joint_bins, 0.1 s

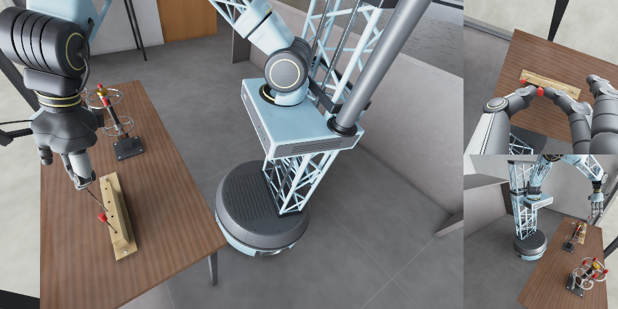R joints 34 49 80 114 113 -54 -48, 660 265 1015, 25 17 -95, 56 -83 0, 9, tips 0 -18 175, 30 95 176, 0 14 177, -30 95 176. Torso joints 472. Base. Camera 396 605 1422, -18 -64 -75, -98 21 5

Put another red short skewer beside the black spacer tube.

132 126 131 130 130 128 129 0 128 128 128 128 128 128 128 128 128 128 128 128 128 128 128 128
